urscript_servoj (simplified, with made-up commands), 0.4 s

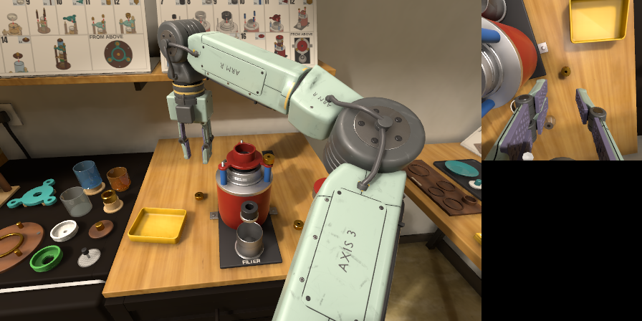R joints 38 117 -78 86 -63 102 64, 727 97 162, 0 0 -100, 17 99 0, 38. Torso joints 618. Base. Head -1 35. Camera 244 -1 475, 82 -2 -57, -2 -100 0
servoj([0.6638, 2.0472, -1.3688, 1.5075, -1.0933, 1.7771, 1.1158])
rq_move(174)
set_torso([0.618])
set_base([0.000, 0.000, 0.0000])
set_head([-0.0182, 0.6121])

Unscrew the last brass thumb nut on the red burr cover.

servoj([0.8087, 2.1167, -1.2540, 1.4939, -1.0155, 1.8783, 1.9191])
set_head([-0.0199, 0.6112])
